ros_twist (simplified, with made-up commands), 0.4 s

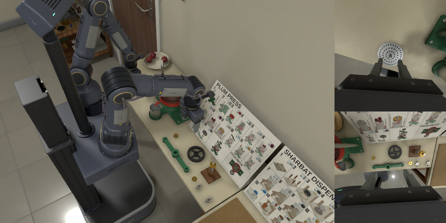R 359 -305 242, 0 0 -100, -1 -100 0, 74. L 329 206 65, 0 0 -100, 25 -97 0, 43. Base. Camera -112 -887 1236, 33 54 -78, 85 -53 -1

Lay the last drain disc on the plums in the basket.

right_twist: {linear: {x: 0.000, y: 0.000, z: 0.000}, angular: {x: 0.00, y: 0.00, z: 0.00}}
right_gripper: {position: 0.074}
left_twist: {linear: {x: 0.001, y: -0.002, z: -0.002}, angular: {x: 0.00, y: 0.00, z: 0.00}}
left_gripper: {position: 0.043}
cmd_vel: {linear: {x: 0.000, y: 0.000}, angular: {z: 0.000}}
